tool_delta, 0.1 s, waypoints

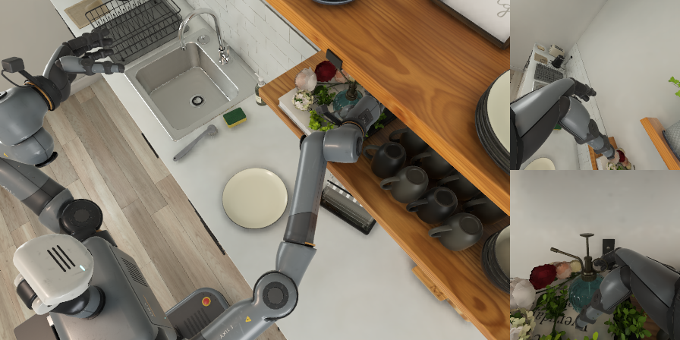R 215 816 596, -12 72 68, 86 -27 44, 96, tips 17 -13 122, 29 106 123, 6 107 125, -18 107 121. L -317 527 530, 88 21 42, 45 -17 -87, 96, tips 17 13 122, 29 -106 124, 6 -107 125, -18 -107 121. Camera 2348, -5 89 44, 100 6 0

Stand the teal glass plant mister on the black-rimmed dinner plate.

R500500512500500500500t500500500i500500500m500500500r500500500 L500501500500500500500
